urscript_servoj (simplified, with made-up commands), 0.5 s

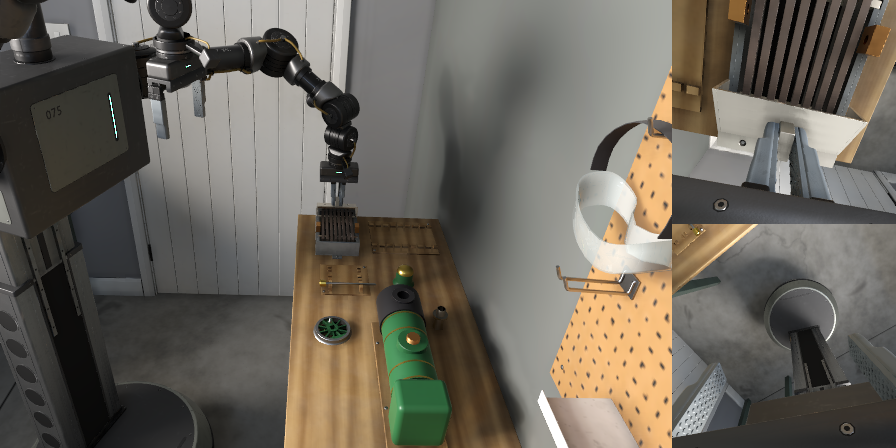R joints 144 -4 -91 107 -63 48 -147, 312 59 494, 0 0 -100, 0 -100 0, 110. L joints 94 64 -127 81 -56 7 -140, 466 576 87, 1 -1 -100, -93 -36 -1, 12. Torso joints 838. Base. Camera 876 -736 875, -25 81 -53, 94 33 6
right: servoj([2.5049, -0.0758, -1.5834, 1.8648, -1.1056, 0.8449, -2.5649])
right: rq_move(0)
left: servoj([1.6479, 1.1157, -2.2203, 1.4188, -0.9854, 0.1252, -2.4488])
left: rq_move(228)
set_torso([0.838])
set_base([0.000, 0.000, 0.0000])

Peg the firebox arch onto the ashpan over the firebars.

left: servoj([1.6161, 1.1034, -2.2192, 1.3972, -0.9590, 0.1295, -2.4516])
left: rq_move(182)
set_base([0.000, 0.000, -0.0002])
